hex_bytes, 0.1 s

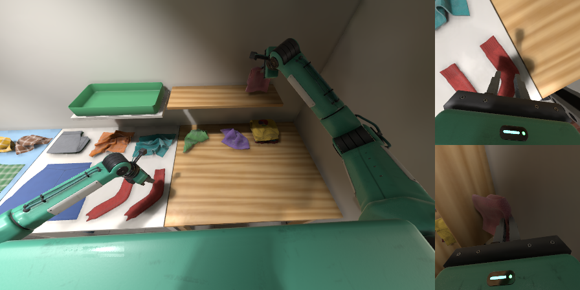R 219 321 716, -5 59 80, -3 -81 59, 8. L -337 669 314, 16 97 19, 79 -1 -61, 31. Base. Head -3 52. Camera 792, 0 79 62, 100 0 0

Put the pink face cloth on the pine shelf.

7FC8608AA7D7807808F30800800800800800800B85800800800800800
